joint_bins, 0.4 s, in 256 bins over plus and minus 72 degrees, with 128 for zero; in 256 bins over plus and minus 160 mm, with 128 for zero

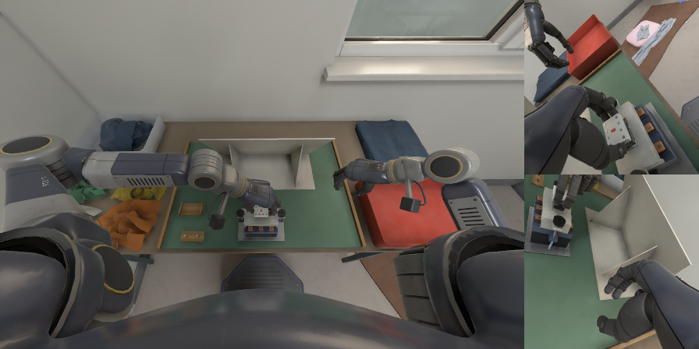R joints 97 58 -84 119 87 -80 -38, 348 -264 987, 0 0 -100, 57 82 0, 33, tips 15 23 124, 24 71 125, 7 71 125, -10 40 66, -21 39 60. L joints 40 80 -106 122 78 -45 -8, 290 2 957, 0 -1 -100, 0 100 -1, 37, tips 15 -21 124, 24 -73 125, 6 -73 125, -10 -43 56, -22 -42 51. Torso joints 625. Base. Head 0 58. Camera 101 -1 1472, 53 0 -85, 0 -100 0

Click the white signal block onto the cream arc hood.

128 128 128 128 128 128 128 88 128 128 128 128 128 128 128 128 128 128 128 128 128 128 128 128 127 127 128 127 128 128 61 128 128 128 128 128 128 128 128 128 128 128 128 128 128 128 128 128 128 128 128 128
